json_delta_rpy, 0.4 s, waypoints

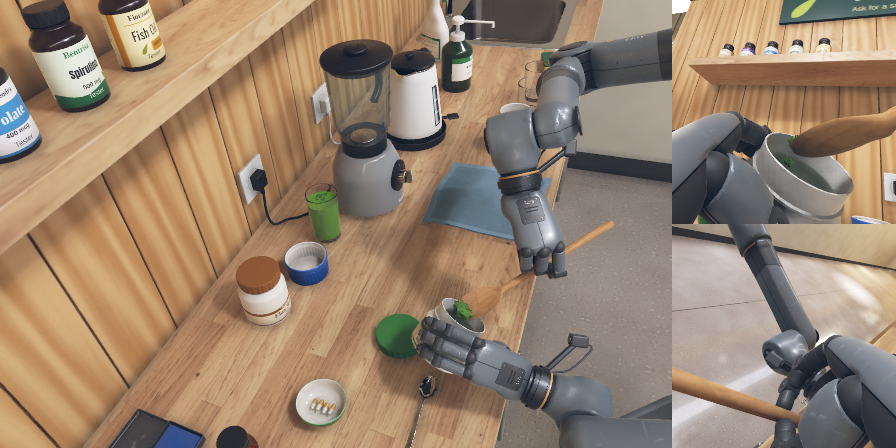R 453 -164 1069, -11 3 -99, 31 95 -1, 0, tips 17 34 107, 25 54 109, 6 45 63, -14 42 56. L 627 -158 1004, 34 -90 -26, -69 -6 -72, 86, tips 17 11 122, 28 -92 126, 6 -93 126, -17 -91 121. Camera 905 314 1721, -19 -74 -65, -93 34 -11

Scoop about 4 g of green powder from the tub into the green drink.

{"right": {"position": {"x": -29.5, "y": -1.4, "z": 12.6}, "rotation": {"roll": 0.1, "pitch": -1.6, "yaw": -0.1}, "thumb": {"thumb_x": 5.4, "thumb_y": 15.6, "thumb_z": -7.4}, "index": {"index_x": -1.0, "index_y": -15.8, "index_z": -11.8}, "middle": {"middle_x": 0.0, "middle_y": 0.0, "middle_z": -0.1}, "ring": {"ring_x": 0.1, "ring_y": 0.0, "ring_z": -0.1}}, "left": {"position": {"x": -0.2, "y": 0.1, "z": 0.2}, "grip": 0.75, "thumb": {"thumb_x": 1.1, "thumb_y": -42.6, "thumb_z": 2.9}, "index": {"index_x": -1.9, "index_y": 23.1, "index_z": -0.6}, "middle": {"middle_x": 0.0, "middle_y": 26.4, "middle_z": -4.9}, "ring": {"ring_x": 0.5, "ring_y": 5.0, "ring_z": 0.2}}}
